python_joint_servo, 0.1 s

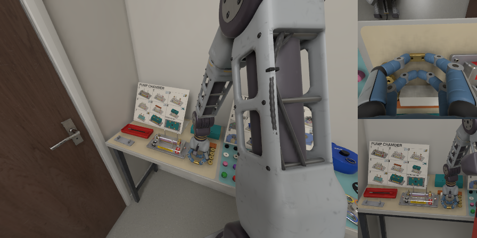R joints 10 24 133 0 22 -60, 669 -66 15, 0 0 -100, 64 77 0, 25, tips 19 -20 147, 18 21 147, -18 6 142, -18 -6 142. Torso joints 410. Base. Head -18 33. Camera 297 162 541, 80 -26 -54, -31 -95 0
arm.servo_j([0.168, 0.426, 2.323, -0.003, 0.391, -1.039])
arm.gripper.move(0.025)
arm.move_thumb(0.019, -0.020, 0.147)
arm.move_index(0.018, 0.021, 0.147)
arm.move_middle(-0.018, 0.006, 0.142)
arm.move_ring(-0.018, -0.006, 0.142)
torso.move(0.410)
base.move(0.000, 0.000, 0.000)
head.move(-0.319, 0.574)

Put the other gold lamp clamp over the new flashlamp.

arm.servo_j([0.168, 0.394, 2.320, -0.004, 0.426, -1.038])
arm.gripper.move(0.010)
arm.move_thumb(0.019, -0.004, 0.141)
arm.move_index(0.018, -0.002, 0.139)
arm.move_middle(-0.018, 0.000, 0.139)
arm.move_ring(-0.018, 0.000, 0.139)
head.move(-0.316, 0.574)
